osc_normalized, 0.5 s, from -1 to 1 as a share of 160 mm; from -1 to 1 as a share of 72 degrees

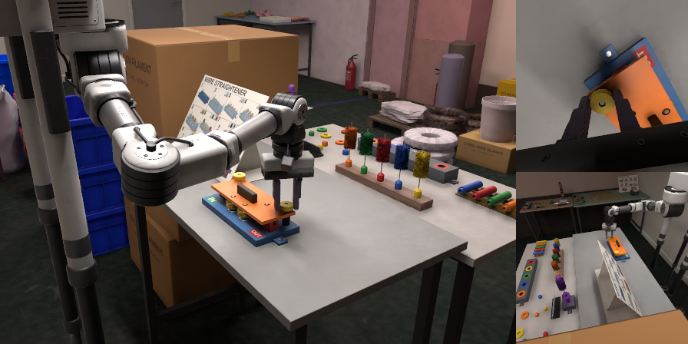R 562 -250 69, 0 0 -100, -92 40 0, 32. Base. Camera -27 -1035 550, 50 78 -38, 84 -55 0

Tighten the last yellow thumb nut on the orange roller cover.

[0.002, 0.002, 0.002, 0.000, 0.000, -0.032, 0.23, 0.000, 0.000, 0.000]
